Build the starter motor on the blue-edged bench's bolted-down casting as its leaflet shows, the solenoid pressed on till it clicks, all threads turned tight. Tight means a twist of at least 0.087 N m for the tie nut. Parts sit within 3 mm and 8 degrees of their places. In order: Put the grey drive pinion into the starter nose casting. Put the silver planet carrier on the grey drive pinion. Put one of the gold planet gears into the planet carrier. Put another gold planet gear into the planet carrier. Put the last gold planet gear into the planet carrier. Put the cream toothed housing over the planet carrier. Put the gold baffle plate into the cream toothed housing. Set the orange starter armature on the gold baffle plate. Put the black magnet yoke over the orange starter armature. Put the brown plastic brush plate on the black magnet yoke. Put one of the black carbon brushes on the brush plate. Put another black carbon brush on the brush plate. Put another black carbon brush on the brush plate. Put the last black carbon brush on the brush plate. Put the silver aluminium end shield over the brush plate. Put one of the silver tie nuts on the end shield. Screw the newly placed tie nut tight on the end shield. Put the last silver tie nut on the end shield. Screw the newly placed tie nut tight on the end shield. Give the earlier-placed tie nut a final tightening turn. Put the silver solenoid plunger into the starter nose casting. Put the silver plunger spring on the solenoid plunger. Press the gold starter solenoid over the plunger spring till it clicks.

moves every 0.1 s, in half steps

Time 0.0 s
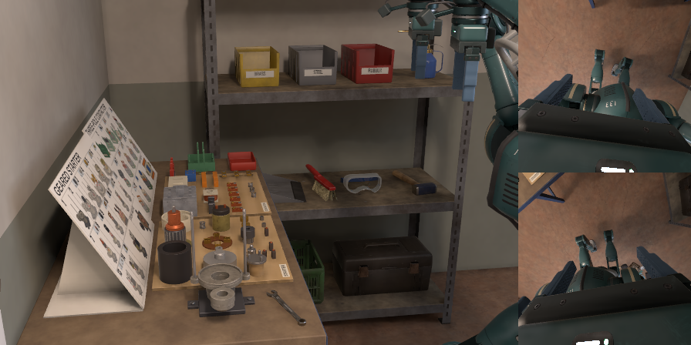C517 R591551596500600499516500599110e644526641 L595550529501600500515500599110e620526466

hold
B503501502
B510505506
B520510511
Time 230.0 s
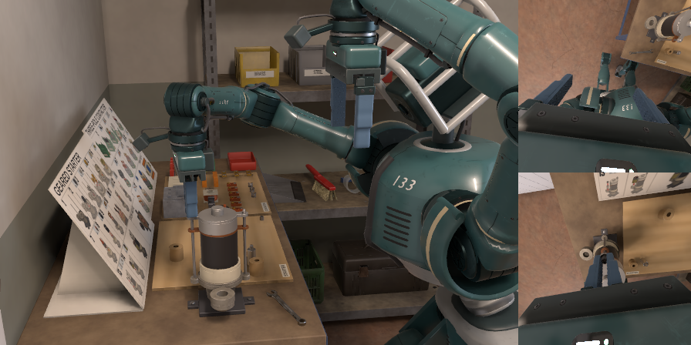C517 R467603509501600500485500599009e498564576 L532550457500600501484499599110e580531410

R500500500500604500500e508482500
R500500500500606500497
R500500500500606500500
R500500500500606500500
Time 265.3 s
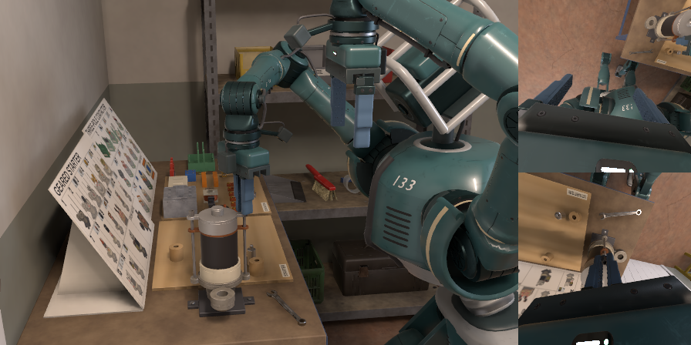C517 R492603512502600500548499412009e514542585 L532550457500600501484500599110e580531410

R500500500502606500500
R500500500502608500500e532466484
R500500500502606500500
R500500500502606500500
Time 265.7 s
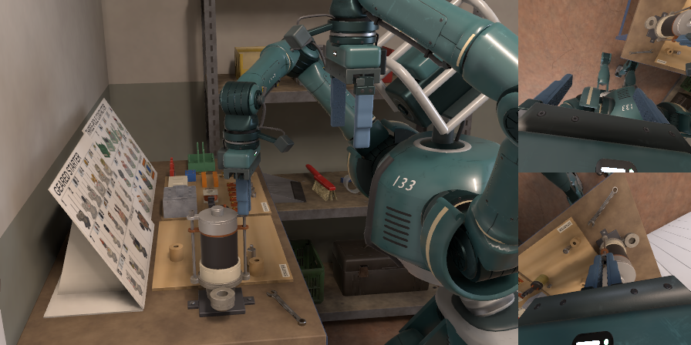C517 R492603512502600500472500404009e520536581 L532550457500600501484499599110e580531410

R500500500502606502500e524478486
R500500500502606502500e514486490
R500502500502606500500e508494496
R502502500502600500500
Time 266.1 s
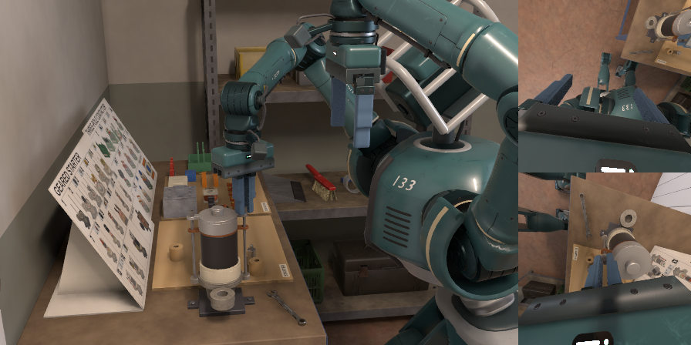C517 R492603512501600500413501451009e524533579 L532550457500600501484500599110e580531410

R502502502502564500500
hold
hold
hold
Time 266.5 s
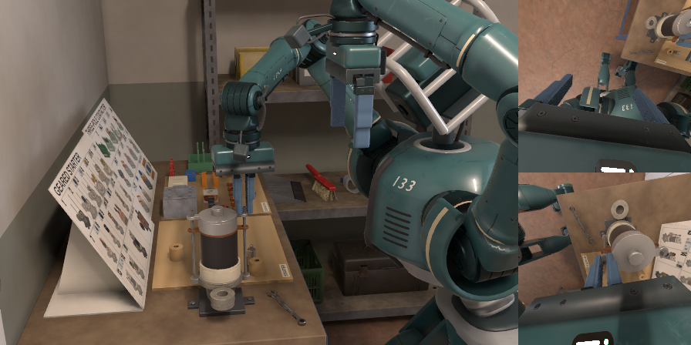C517 R492603512501600500402501478009e526531578 L532550457500600501484499599110e580531410

R500500500500500500500
hold
hold
hold
R502500502500482498508
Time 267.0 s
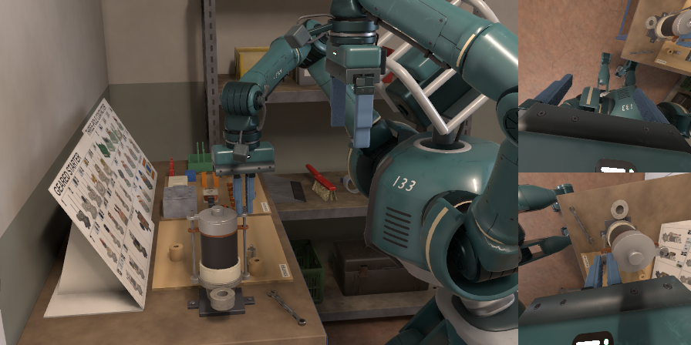C517 R492603512501600500402501478009e526531578 L532550457500600501484499599110e580531410

R502500502500462498500
R500500500500434500500
R500500500500410500500
R500500500498396500500
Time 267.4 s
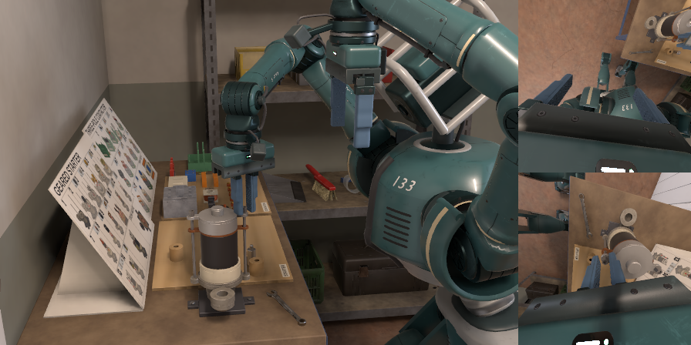C517 R492603512501600500422501438017e521535580 L532550457500600501484499599110e580531410

R498500500498394500500
R498500500500394500500
R500500500500394500500e476526510
R500500500500392500500
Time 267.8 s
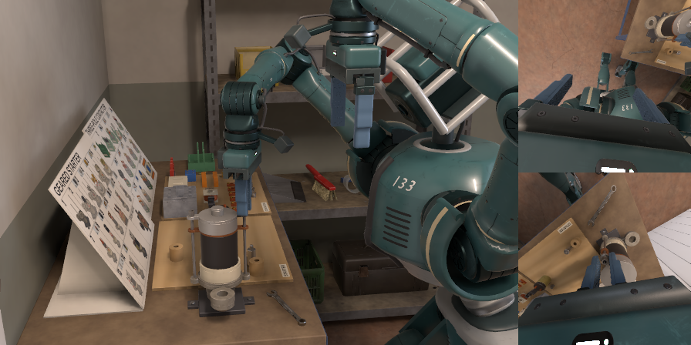C517 R492603512501600500488500401017e515541584 L532550457500600501484499599110e580531410

R500500500500392500500
R500500500500392500500
R500500500498394500500
R500500500500394498500e482526506
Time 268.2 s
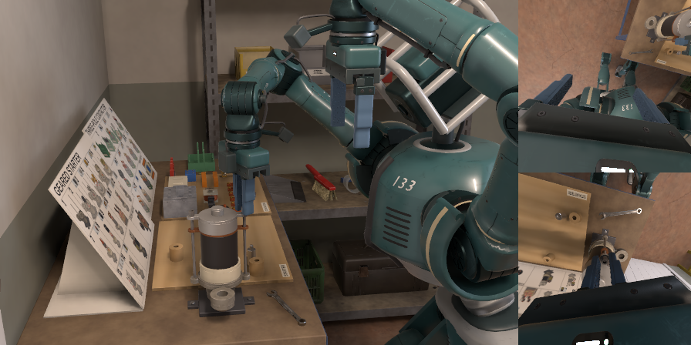C517 R492603512501600500562499422017e510548586 L532550457500600501484499599110e580531410

R498500500500394500500
R500500500500394500500
R500502500500394500500
R500500500500392500500e484524500
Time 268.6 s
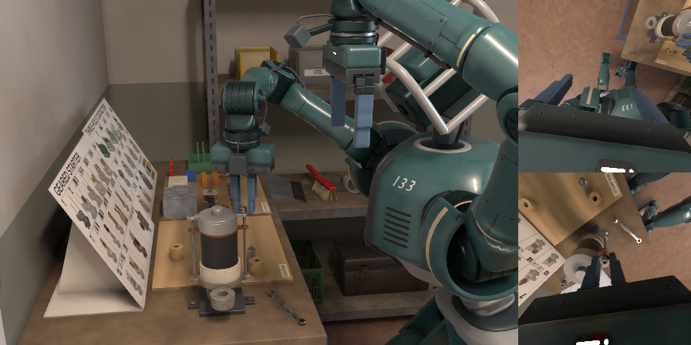C517 R492603513501600500599499488017e506554586 L532550457500600501484499599110e580531410

R500500500500392500500
R500500500500394500500
R498500500500394498500
R500500500500394498500e490520498
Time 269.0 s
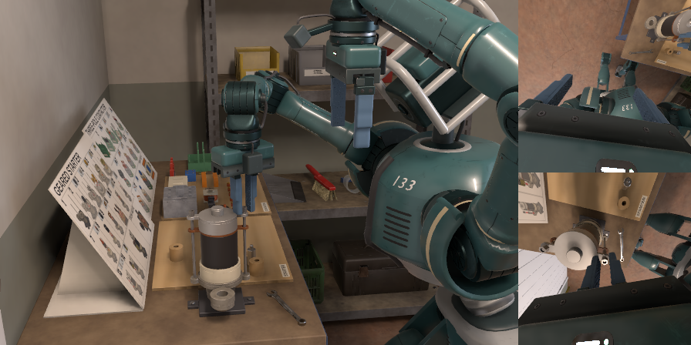C517 R492603512501600500579499561017e503560586 L532550457500600501484500599110e580531410

R500500500500392500500
R500500500500392500500
R500500500500394500500
R500500500500394500500e492516498
